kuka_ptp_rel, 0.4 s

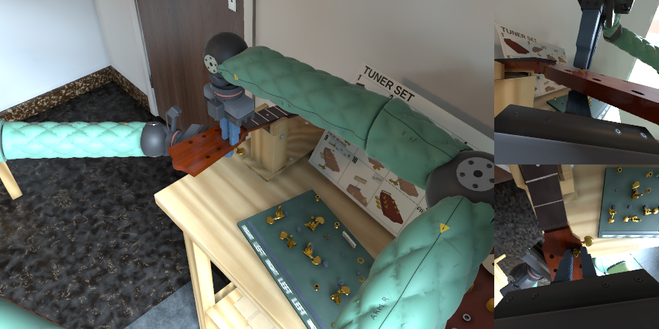R joints 110 18 -98 94 -71 87 -85, 743 98 1025, 0 0 -100, -35 -94 0, 16. L joints 83 57 -95 109 21 39 -118, 744 108 973, 6 -98 17, -100 -6 0, 0. Torso joints 518. Base. Camera 73 -295 1719, 62 33 -71, 46 -89 -1

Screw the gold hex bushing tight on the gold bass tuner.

R: PTP_REL {A1 -2.79, A2 0.29, A3 3.48, A4 0.04, A5 -2.39, A6 2.61, A7 -38.50}
L: PTP_REL {A1 0.03, A2 -0.02, A3 0.02, A4 0.04, A5 0.01, A6 -0.06, A7 0.01}
